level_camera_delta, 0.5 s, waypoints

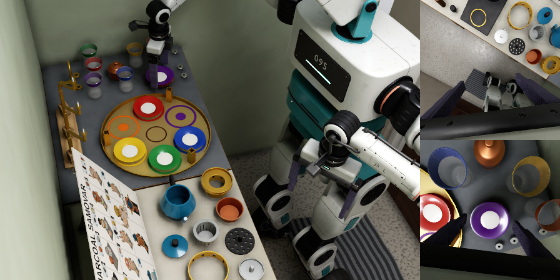R -109 1314 1413, 0 100 0, 23 0 97, 116. L 318 1094 750, 0 100 0, -83 0 55, 128. Base. Camera 1352, 4 76 65, 100 -5 0

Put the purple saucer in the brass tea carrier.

R499507501500500500476 L500500500 B500500500
